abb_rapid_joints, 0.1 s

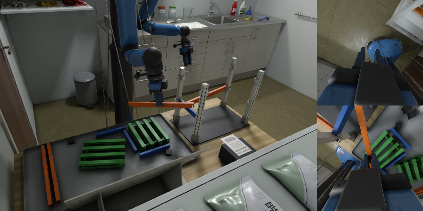R joints 39 5 109 12 -111 -51, 401 -421 184, 14 13 -98, 29 -95 -8, 12. L joints 8 -33 127 4 -80 -24, 288 229 114, 25 -4 -97, -27 -96 -4, 29. Torso joints 845. Base. Camera 770 -1178 730, -37 74 -56, 88 47 5
T_ROB_R: MoveAbsJ [39.0,4.5,109.1,11.8,-111.3,-51.0], vmax, fine, tool0;
T_ROB_R: g_MoveTo 11.5;
T_ROB_L: MoveAbsJ [7.9,-32.9,127.1,4.1,-79.9,-24.3], vmax, fine, tool0;
T_ROB_L: g_MoveTo 29.4;
Set_torso [845.0];
Set_base [0.0,0.0,0.0];

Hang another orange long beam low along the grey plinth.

T_ROB_R: MoveAbsJ [31.6,8.6,107.4,12.7,-111.2,-56.8], vmax, fine, tool0;
T_ROB_R: g_MoveTo 0.0;
T_ROB_L: MoveAbsJ [8.0,-32.9,127.0,4.2,-79.9,-24.3], vmax, fine, tool0;
Set_base [0.0,-0.2,0.0];
